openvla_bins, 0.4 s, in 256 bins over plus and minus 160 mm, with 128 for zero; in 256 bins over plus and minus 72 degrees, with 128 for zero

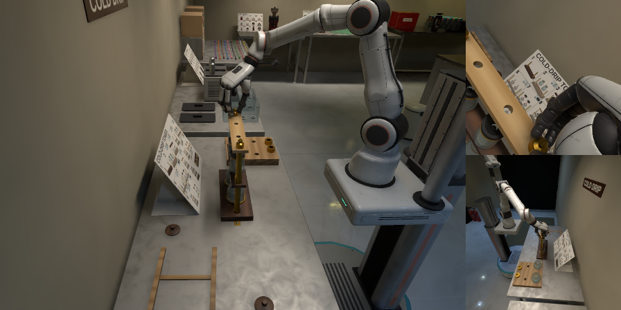R 10 -190 1237, -2 85 52, -88 24 -41, 15, tips 22 49 175, 34 86 177, 8 85 177, -14 58 82, -30 58 74. Base. Camera 840, 3 -85 -53

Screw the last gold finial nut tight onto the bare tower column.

128 129 127 127 172 156 1 127 128 128 128 128 128 128 128 128 128 129 127 128 129 127 128 128 128
